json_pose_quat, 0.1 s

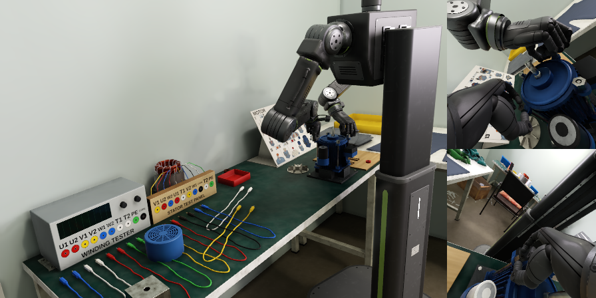R 216 -104 169, -11 1 -99, -99 7 11, 9, tips 15 24 91, 15 55 92, 5 36 62, -8 34 56, -18 32 50. L 291 12 168, 6 -9 -99, -53 84 -10, 9, tips 15 -24 91, 15 -55 92, 5 -36 63, -8 -34 56, -18 -33 50. Base. Camera -779 1151 627, 81 -50 -29, -55 -83 -8
{"right": {"position": [0.216, -0.104, 0.169], "rotation": [0.037, 0.679, -0.732, -0.038], "gripper": 0.009, "thumb": [0.015, 0.024, 0.091], "index": [0.015, 0.055, 0.092], "middle": [0.005, 0.036, 0.062], "ring": [-0.008, 0.034, 0.056], "little": [-0.018, 0.032, 0.050]}, "left": {"position": [0.291, 0.012, 0.168], "rotation": [0.015, -0.279, 0.959, -0.050], "gripper": 0.009, "thumb": [0.015, -0.024, 0.091], "index": [0.015, -0.055, 0.092], "middle": [0.005, -0.036, 0.063], "ring": [-0.008, -0.034, 0.056], "little": [-0.018, -0.033, 0.050]}, "base": [0.000, 0.000, 0.000]}

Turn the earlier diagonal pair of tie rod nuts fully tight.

{"right": {"position": [0.217, -0.104, 0.168], "rotation": [0.037, 0.678, -0.733, -0.039], "gripper": 0.008, "thumb": [0.015, 0.025, 0.091], "index": [0.015, 0.054, 0.092], "ring": [-0.008, 0.034, 0.055], "little": [-0.018, 0.033, 0.050]}, "left": {"rotation": [0.016, -0.278, 0.959, -0.050], "gripper": 0.008, "thumb": [0.015, -0.026, 0.091], "index": [0.015, -0.054, 0.092], "ring": [-0.008, -0.034, 0.055], "little": [-0.017, -0.033, 0.050]}}
